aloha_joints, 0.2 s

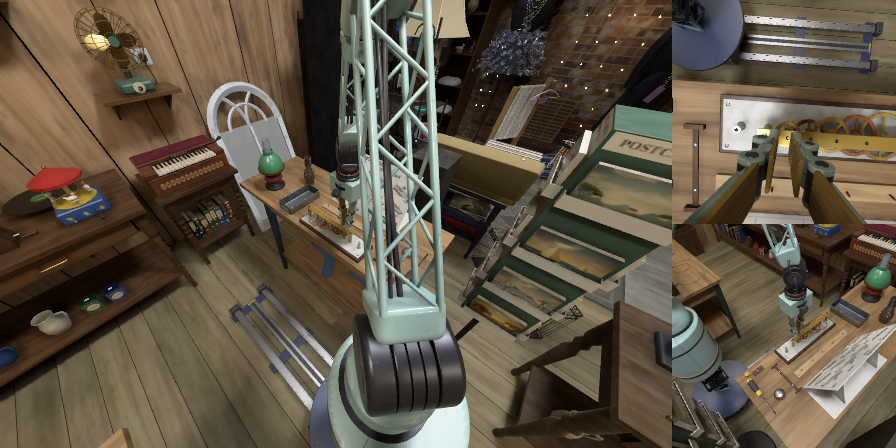R joints 42 36 127 1 16 -129, 474 -400 913, 1 0 -100, 100 -7 1, 15. Torso joints 165. Base. Camera 35 150 1598, 48 -53 -70, -74 -67 0
[0.736, 0.635, 2.223, 0.016, 0.281, -2.250, 0.09, 0.165, 0.000, 0.000, 0.000]

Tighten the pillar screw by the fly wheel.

[0.753, 0.628, 2.253, -0.013, 0.259, -2.562, 0.09, 0.165, 0.000, 0.000, 0.000]
